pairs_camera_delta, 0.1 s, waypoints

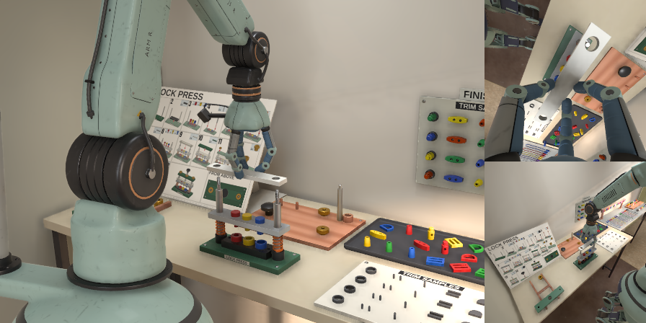R 11 16 1328, 1 96 29, 60 -24 76, 31, tips 0 -27 147, 18 13 145, -17 13 145. Base. Camera 610, -3 -95 -30

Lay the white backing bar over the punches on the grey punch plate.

position x=+2 y=+7 z=+3 rotation rx=+0.0 ry=+0.1 rz=-0.4 grip=-14 thumb thumb_x=+0 thumb_y=+11 thumb_z=-4 index index_x=-6 index_y=-6 index_z=-3 middle middle_x=+6 middle_y=-8 middle_z=-3 | base forward=+0 left=+0 turn_left=+0.0
